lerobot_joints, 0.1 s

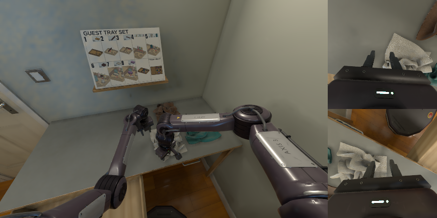R joints 81 13 -106 91 -73 -11 122, 421 -12 874, 2 -2 -100, -72 69 -3, 42. L joints 26 -7 -2 75 -26 -99 -120, 580 123 880, 5 -3 -100, 50 -87 5, 43. Torso joints 799. Base. Head 0 43. Camera 140 1 1515, 73 0 -68, 0 -100 0
{"right_j1.pos": 81.0, "right_j2.pos": 13.1, "right_j3.pos": -105.7, "right_j4.pos": 91.2, "right_j5.pos": -73.2, "right_j6.pos": -10.6, "right_j7.pos": 122.0, "right_grip.pos": 38, "left_j1.pos": 26.1, "left_j2.pos": -6.9, "left_j3.pos": -2.4, "left_j4.pos": 74.6, "left_j5.pos": -25.8, "left_j6.pos": -98.6, "left_j7.pos": -119.6, "left_grip.pos": 39, "t1.pos": 798.5, "forward.pos": 0.0, "left.pos": 0.0, "turn_left.pos": 0.0, "pan.pos": 0.1, "tilt.pos": 43.0}

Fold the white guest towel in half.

{"right_j1.pos": 80.2, "right_j2.pos": 12.0, "right_j3.pos": -105.3, "right_j4.pos": 89.2, "right_j5.pos": -72.9, "right_j6.pos": -10.4, "right_j7.pos": 123.0, "right_grip.pos": 38, "left_j1.pos": 32.7, "left_j2.pos": -6.2, "left_j3.pos": -4.4, "left_j4.pos": 64.1, "left_j5.pos": -27.6, "left_j6.pos": -94.7, "left_j7.pos": -122.9, "left_grip.pos": 36, "t1.pos": 798.6, "forward.pos": 0.2, "left.pos": 0.0, "turn_left.pos": 0.0, "pan.pos": 0.0, "tilt.pos": 43.0}
